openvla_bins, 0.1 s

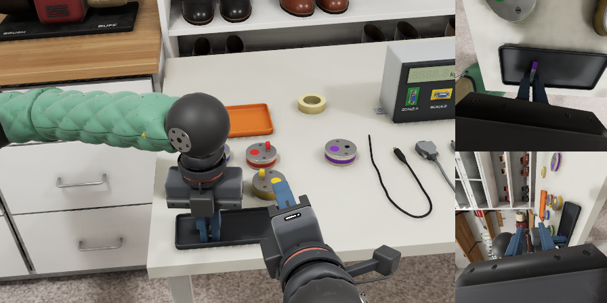R 76 66 641, -10 -47 88, 31 82 48, 30. L -28 131 788, 6 81 59, 99 1 -10, 7. Camera 585, -5 -81 -59

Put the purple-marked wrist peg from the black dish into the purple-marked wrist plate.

128 128 128 128 128 128 70 128 123 124 128 128 128 0
